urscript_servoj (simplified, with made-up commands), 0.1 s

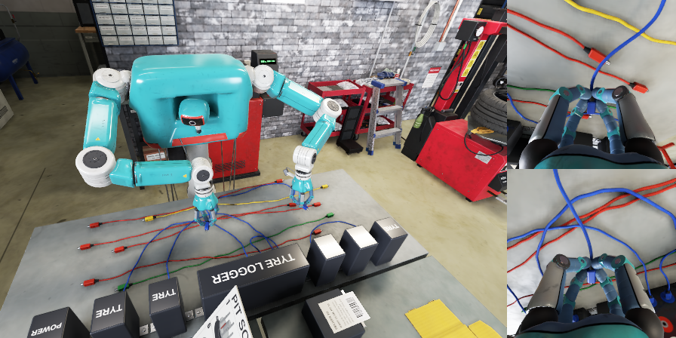R joints 63 23 -81 99 56 -81 68, 381 -33 881, 14 3 -99, 92 38 14, 12, tips 0 -10 120, 9 0 119, 0 15 122, -16 0 122. L joints 33 64 -53 113 57 -78 28, 393 342 880, 12 4 -99, -90 42 -9, 12, tips 0 10 121, 9 0 120, 0 -15 123, -16 0 123. Torso joints 544. Base. Camera 1008 -126 1591, -74 30 -60, 34 94 6
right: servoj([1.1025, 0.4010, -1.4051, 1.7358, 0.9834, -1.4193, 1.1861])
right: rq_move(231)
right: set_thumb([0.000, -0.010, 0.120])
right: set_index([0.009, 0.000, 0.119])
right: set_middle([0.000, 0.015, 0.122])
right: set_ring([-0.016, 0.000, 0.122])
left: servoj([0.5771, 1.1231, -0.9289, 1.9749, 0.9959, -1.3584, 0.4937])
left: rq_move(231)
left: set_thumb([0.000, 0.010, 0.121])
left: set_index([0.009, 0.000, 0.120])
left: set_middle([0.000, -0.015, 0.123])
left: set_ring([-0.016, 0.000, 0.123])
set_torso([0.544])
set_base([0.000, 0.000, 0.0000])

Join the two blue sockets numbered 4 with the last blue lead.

right: servoj([1.1457, 0.3515, -1.4006, 1.6121, 1.0299, -1.3467, 0.9635])
right: rq_move(255)
right: set_thumb([0.000, -0.003, 0.116])
right: set_index([-0.003, 0.000, 0.112])
right: set_middle([0.000, -0.003, 0.111])
right: set_ring([0.004, 0.000, 0.111])
left: servoj([0.6497, 1.0454, -0.9654, 1.9330, 0.9926, -1.3750, 0.3733])
left: rq_move(255)
left: set_thumb([0.000, 0.005, 0.118])
left: set_index([0.000, 0.000, 0.115])
left: set_middle([0.000, -0.001, 0.115])
left: set_ring([-0.001, 0.000, 0.116])
